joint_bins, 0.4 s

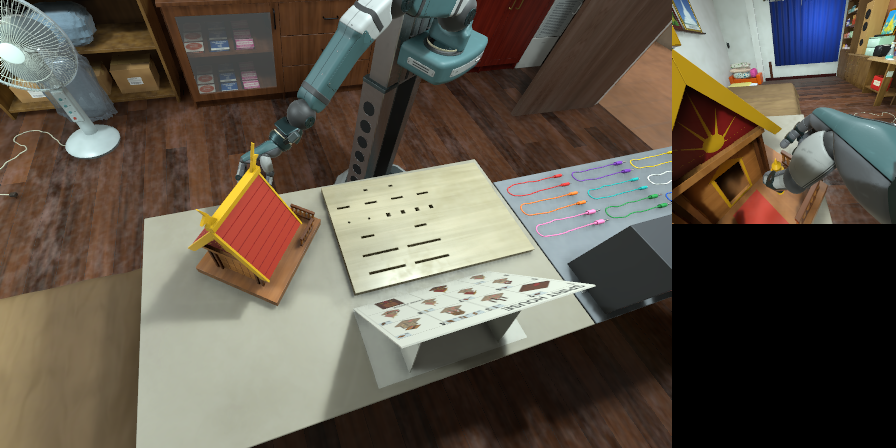R joints 93 67 67 -10 59, 50 -800 936, 48 -52 -71, -72 -69 1, 27, tips 16 18 124, 15 76 126, 6 43 74. Torso joints 706. Base. Camera 539 -1044 1588, -34 43 -84, 70 71 8

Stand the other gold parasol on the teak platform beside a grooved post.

129 86 209 89 127 72 128 128 128 128 128 128 128 128 128 128 128 128 128
